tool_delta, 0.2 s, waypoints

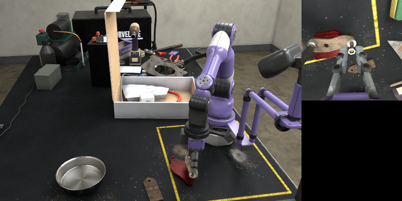R 125 572 653, 0 100 0, -9 0 -100, 14. Camera 658, 0 48 88, 100 0 0

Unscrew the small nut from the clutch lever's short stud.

R500500500500500469515
